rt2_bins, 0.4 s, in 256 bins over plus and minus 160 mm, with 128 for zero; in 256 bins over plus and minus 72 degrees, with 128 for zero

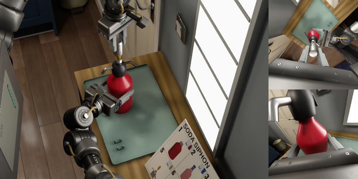R 431 276 884, 66 72 -21, 73 -68 0, 83. L 430 276 1095, 0 0 -100, -74 -67 0, 29. Camera 406 -647 2100, 5 60 -80, 100 -8 0

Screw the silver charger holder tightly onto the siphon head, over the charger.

0 128 128 128 128 128 128 80 128 128 105 128 128 128 195
